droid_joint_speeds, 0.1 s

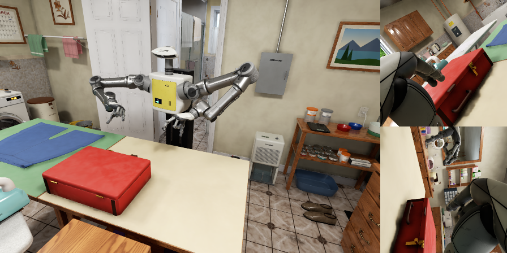R joints 42 81 -68 138 -25 -8 45, 484 -114 1003, 72 36 -60, -18 92 34, 72, tips 9 -10 133, 17 110 135, 7 47 80, -11 43 71. L joints 6 119 -46 144 -65 -27 152, 409 271 1001, 43 -25 -87, -75 44 -50, 104, tips 9 10 133, 25 -112 135, 7 -113 135, -11 -43 71. Torso joints 682. Base. Camera 1296 852 1497, -81 -43 -40, -48 87 4

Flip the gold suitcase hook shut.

done
